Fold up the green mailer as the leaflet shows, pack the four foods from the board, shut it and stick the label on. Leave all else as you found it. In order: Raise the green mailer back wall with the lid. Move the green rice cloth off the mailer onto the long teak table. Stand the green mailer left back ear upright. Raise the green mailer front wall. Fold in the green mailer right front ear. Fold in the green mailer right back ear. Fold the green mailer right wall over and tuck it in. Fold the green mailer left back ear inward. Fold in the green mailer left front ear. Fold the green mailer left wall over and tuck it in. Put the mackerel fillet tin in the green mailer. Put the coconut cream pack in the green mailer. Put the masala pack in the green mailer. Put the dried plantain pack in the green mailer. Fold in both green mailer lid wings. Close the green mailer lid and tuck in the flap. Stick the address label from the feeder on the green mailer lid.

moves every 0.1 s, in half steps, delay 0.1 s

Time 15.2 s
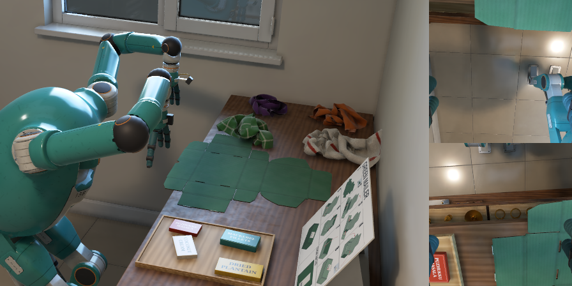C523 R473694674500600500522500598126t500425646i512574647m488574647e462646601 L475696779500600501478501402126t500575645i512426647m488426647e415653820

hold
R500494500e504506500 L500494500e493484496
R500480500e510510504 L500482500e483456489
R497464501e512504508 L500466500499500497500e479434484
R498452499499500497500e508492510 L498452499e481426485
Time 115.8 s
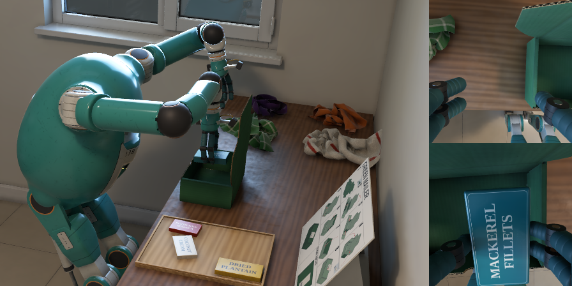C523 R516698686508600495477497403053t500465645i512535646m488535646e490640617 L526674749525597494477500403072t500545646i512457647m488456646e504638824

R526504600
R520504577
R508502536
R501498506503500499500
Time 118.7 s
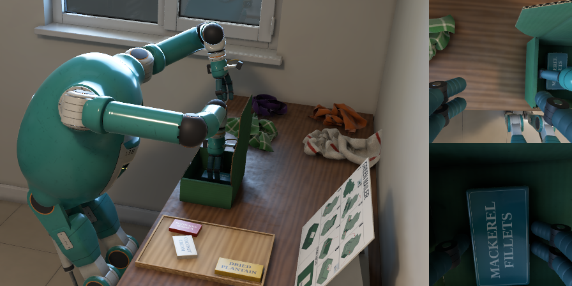C523 R522728707508600496479498402066t500458645i512541647m488541646e499657637 L526674749525597494477500403072t500545646i512457647m488456646e504637824

hold
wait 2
R500492500
R500456500
R498416499
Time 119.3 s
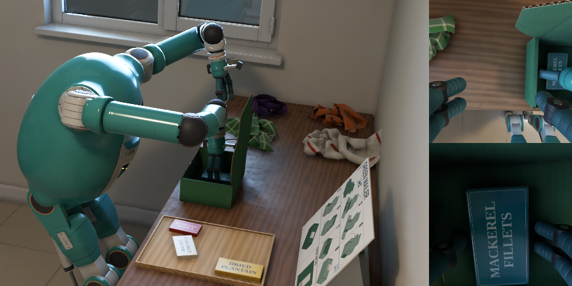C523 R522727707508600496479498402071t500455645i512543647m488544646e499657637 L526674749525597494477500403072t500545646i512457647m488456646e504637824

R496398491
R494402480
R489424458500506500500
R484448435500514500500
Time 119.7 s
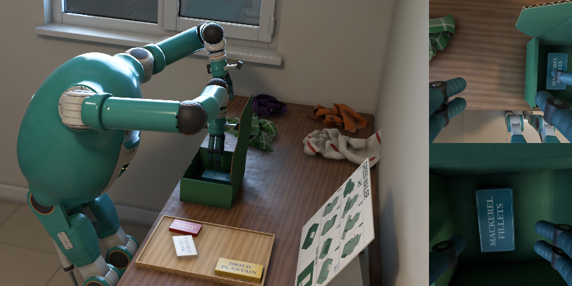C523 R521707704508600496479498402071t500455645i512543647m488544646e497645634 L526674749525597494477500403072t500545646i512457647m488456646e504637824

R479472418499520502500
R475486406497524501500e460482418
R474492400500526500500e451484414
R474492400500526500500
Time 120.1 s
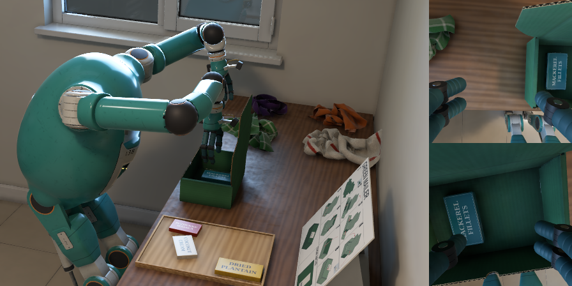C523 R516699687508600495465498406071t500455645i512543647m488544646e490640618 L526674749525597494477500403072t500545646i512457647m488456646e504637824

R474492400499526502500
R474492400497526501500
R474492400498526499500
R474494400500526500500
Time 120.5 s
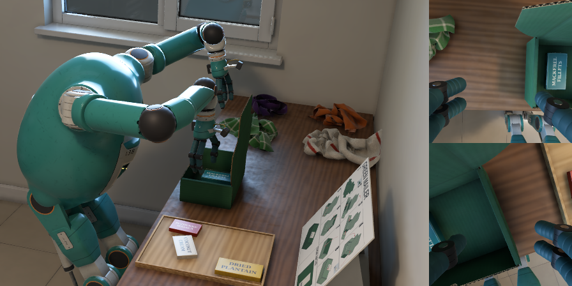C523 R510697665507599493447498415071t500455645i512543647m488544646e477638600 L526674749525597494477500403072t500545646i512457647m488456646e504637824

R476496400499528502500
R479500399501528503500e416490449
R484508399502530501500e413492454
R488514400503534502500e419498463
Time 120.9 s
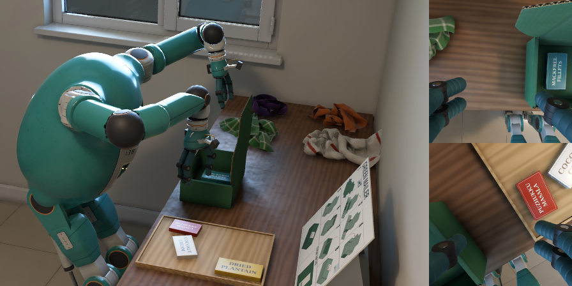C523 R505697642505600492430498428071t500455645i512543647m488544646e458637586 L526674749525597494477500403072t500545646i512457647m488456646e504638824

R492520400505536503500
R493526399505536503500
R495528400505538503500
R495528400505538503500
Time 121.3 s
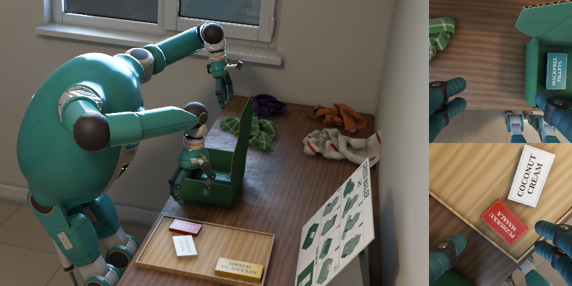C523 R502701620502600495414499450071t500455645i512543647m488544646e441637579 L526674749525597494477500403072t500545646i512457647m488456646e504638824

R495528400505538503500
R495526404505536503500
R497516441502522501500
hold
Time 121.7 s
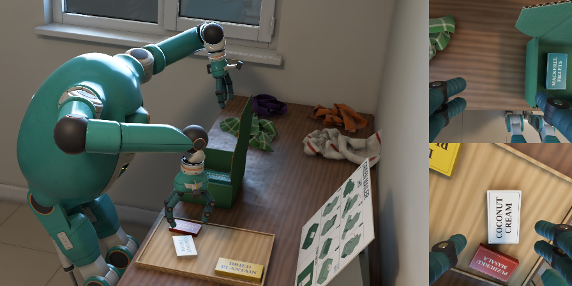C523 R501707598498600500403498476071t500455645i512543647m488544646e431638577 L526674749525597494477500403072t500545646i512457647m488456646e504638824

hold
hold
hold
R500500500
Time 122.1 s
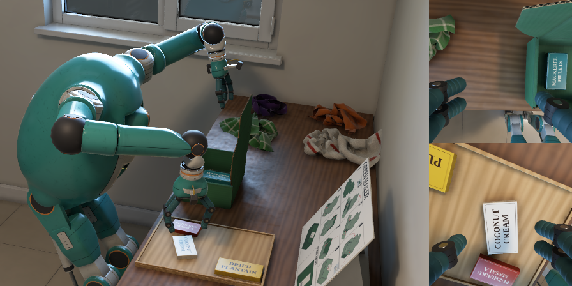C523 R501708596498600499402498479071t500455645i512543647m488544646e430638577 L526674749525597494477500403072t500545646i512457647m488456646e504638824

R498514506
R495536518
R493550526
R492552523
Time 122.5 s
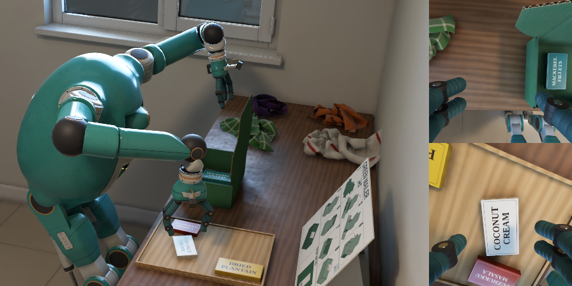C523 R500713598498600499402498479071t500455645i512543647m488544646e431639577 L526674749525597494477500403072t500545646i512457647m488456646e504638824

R494548517
R496540510e511506502
R501536503
R502532501
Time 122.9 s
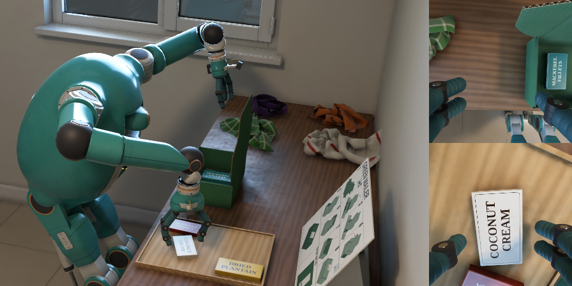C523 R499723602498600499402498479071t500455645i512543647m488544646e433642577 L526674749525597494477500403072t500545646i512457647m488456646e504638824

R500526500
hold
hold
R498504499t500505500i500496500m500496500
Rt500512500i500488500m500488500
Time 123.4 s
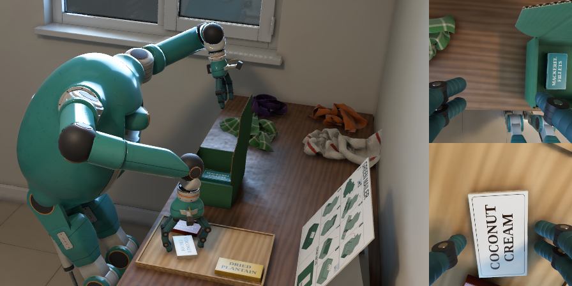C523 R499727602498600499402498479071t500455645i512544646m488544646e434643576 L526674749525597494477500403072t500545646i512457647m488456646e504638824

hold
R500506500t500512500i500488500m500488500
Rt500504500i500498500m500498500
Rt500509498i500494499m500495499
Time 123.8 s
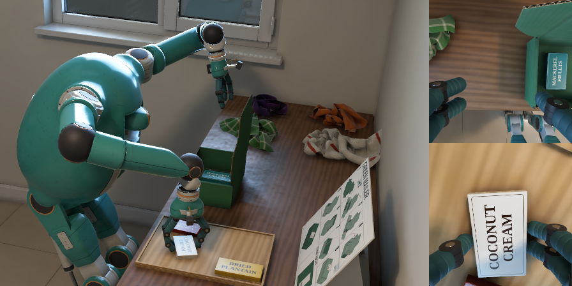C523 R499727602499600499402498479054t500463646i512535647m488534647e434643576 L526674749525597494477500403072t500545646i512457647m488456646e504638824

Rt500514497i500491498m500491498
R498502499t500514497i500490498m500490498
R500480504t500515497i500488498m500488498
R499452509
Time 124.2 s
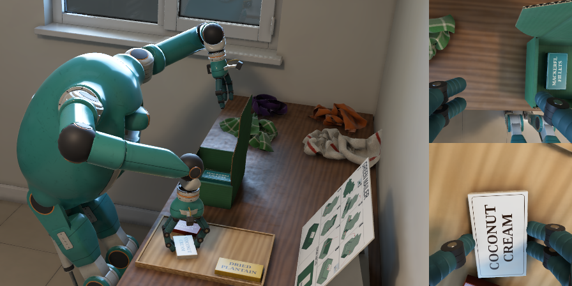C523 R499727602498600499402498479050t500466645i512533646m488533646e434643576 L526674749525597494477500403072t500545646i512457647m488456646e504638824

R503422518m500488498
R502408530
R504416543500490500500
R506432554497480501500
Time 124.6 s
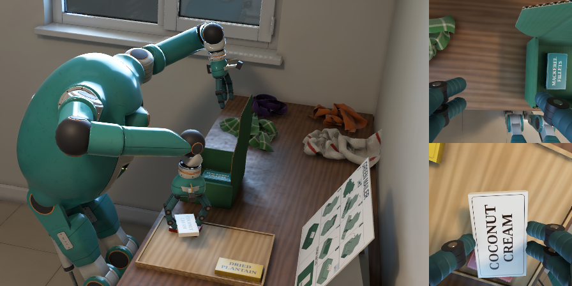C523 R500710607499600499402498478050t500466645i512533646m488533646e433639577 L526674749525597494477500403072t500545646i512457647m488456646e504638824

R508454569494470498500
R508470581493462496500e548494514
R510476585493456496500e556490519
R510478585494456498500
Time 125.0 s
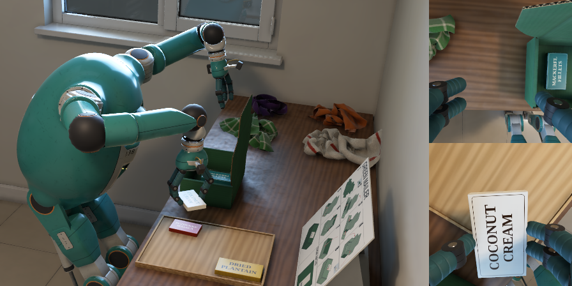C523 R501700623501600495411499455050t500466645i512533646m488533646e440637579 L526674749525597494477500403072t500545646i512457647m488456646e504638824

R511482587496458500500
R514488590497458498500
R519494593497460498500
R523498598498462499500
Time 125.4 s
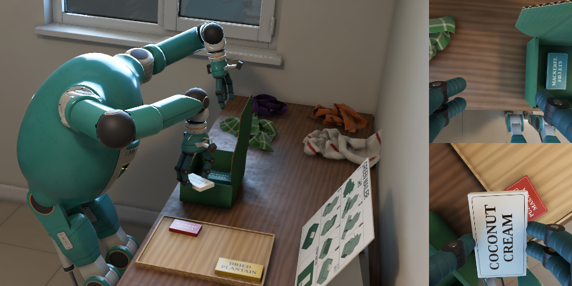C523 R505696642505600492430498428050t500466645i512533646m488533646e456637585 L526674749525597494477500403072t500545646i512457647m488456646e504638824

R526502600500462500500
R529506599502462501500e578504564
R528508601502464501500e574504571
R528508601502464501500e569506575
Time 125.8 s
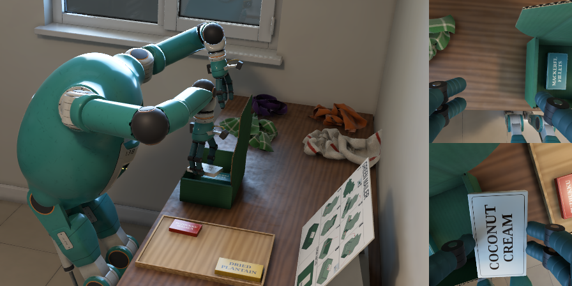C523 R511697664507600493454497411050t500466645i512533646m488533646e474638598 L526674749525597494477500403072t500545646i512457647m488456646e504637824

R528510601503464499500
R528508594501466498500
R517502558501480498500
hold
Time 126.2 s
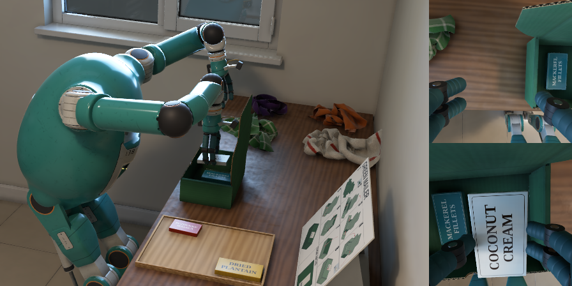C523 R517699685508600495478497402050t500466645i512533646m488533646e489640615 L526674749525597494477500403072t500545646i512457647m488456646e504638824

R500500500
hold
R500506500
R501538498
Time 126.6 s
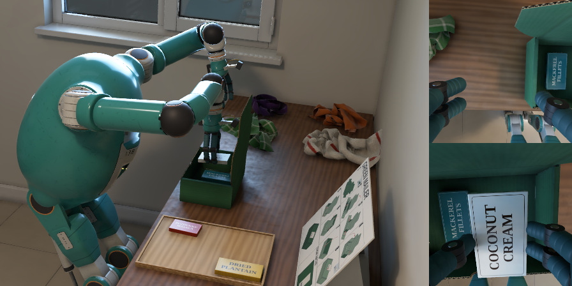C523 R517699686508600496479498402050t500466645i512533646m488533646e490641617 L526674749525597494477500403072t500545646i512457647m488456646e504638824

R499572497
R499586497
R501584498
R501574498
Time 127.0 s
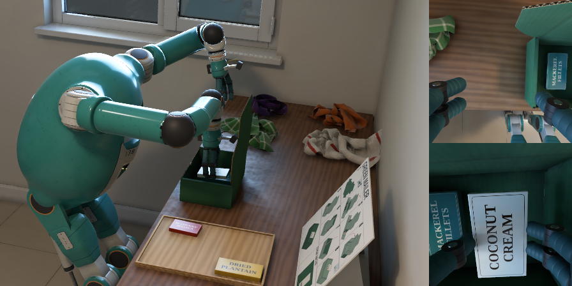C523 R517715686508600496479498402050t500466645i512533646m488533646e491648616 L526674749525597494477500403072t500545646i512457647m488456646e504638824

R499560497
R500546500
R500534500
R500516500
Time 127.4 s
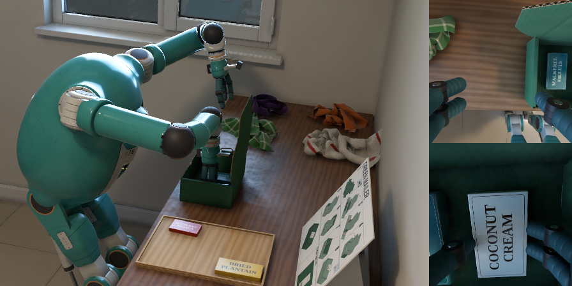C523 R517727685508600496479498402050t500466645i512533646m488533646e491656616 L526674749525597494477500403072t500545646i512457647m488456646e504638824

hold
hold
R500502500
Rt500511498i500492499m500491499
Rt500504500i500497500m500497500
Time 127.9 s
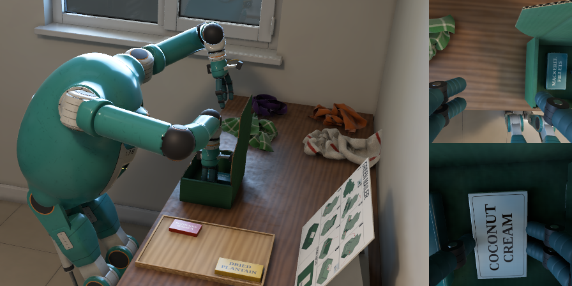C523 R517728685508600496479498402050t500466645i512533646m488533646e491658617 L526674749525597494477500403072t500545646i512457647m488456646e504638824

Rt500499500i500501500m500501500
Rt500498500i500502500m500502500
Rt500497500i500503500m500504500
Rt500496500i500504500m500505500
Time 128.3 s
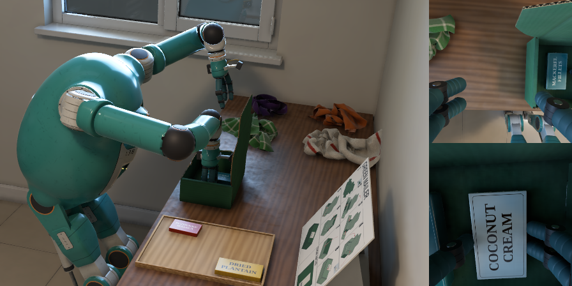C523 R517728685508600496479498402053t500464645i512535647m488534646e491658617 L526674749525597494477500403072t500545646i512457647m488456646e504638824

Rt500493500i500506500m500508500
Rt500495500m500509500
Ri500504500m500508501
hold
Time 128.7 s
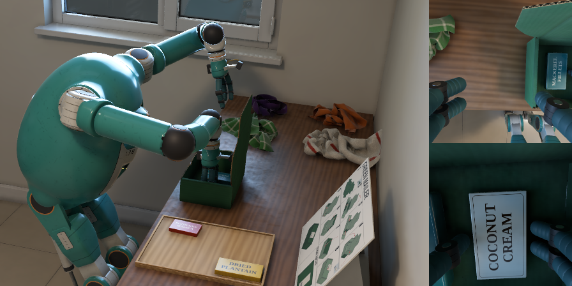C523 R517728685508600496479498402065t500458645i512540647m488541646e491658617 L526674749525597494477500403072t500545646i512457647m488456646e504638824

Rm500501500
hold
R500494500m500499500
R498454499e500466500
R498412499m500498500
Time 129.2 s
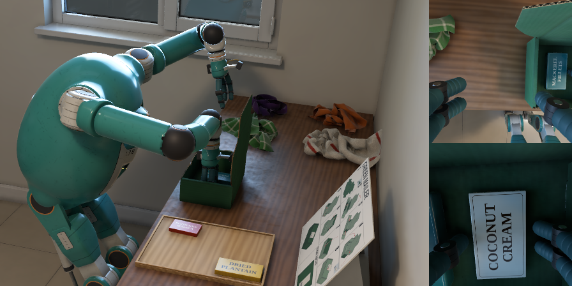C523 R517728685508600496479498402068t500457645i512542647m488544646e491658617 L526674749525597494477500403072t500545646i512457647m488456646e504638824

R498396492
R494402480
R490422460
R484444440
